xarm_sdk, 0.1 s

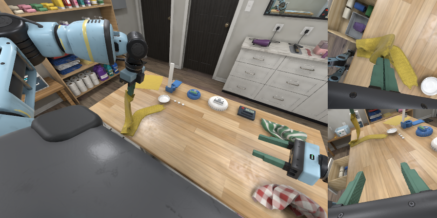R 464 -143 1017, 17 92 -34, 98 -18 -2, 68. L 416 399 1052, -17 24 -96, 97 19 -13, 1. Base. Head 32 47. Camera 137 42 1391, 58 36 -73, 53 -85 0
right.set_servo_cartesian([463.8, -142.6, 1016.7, -177.0, -69.9, 76.7])
right.set_gripper_position(528)
left.set_servo_cartesian([415.8, 399.2, 1051.9, -172.5, -15.3, 98.9])
left.set_gripper_position(4)
base.move(0.0, 0.0, 0.0)
head.move(32.1, 46.9)

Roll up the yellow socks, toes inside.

right.set_servo_cartesian([463.7, -142.5, 1016.8, -177.0, -69.9, 76.7])
left.set_servo_cartesian([430.6, 399.9, 1037.8, -171.8, -12.6, 92.7])
left.set_gripper_position(3)
base.move(0.0, -0.1, 0.0)
head.move(32.1, 47.0)
